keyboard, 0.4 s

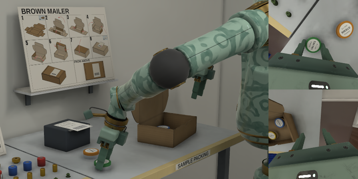R 260 351 1737, -19 98 10, 47 0 88, 60. L -91 461 1241, -29 95 7, 25 0 97, 50. Base. Camera 1280, 0 19 98, 100 -1 0

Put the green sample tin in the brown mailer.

L> r29 x10
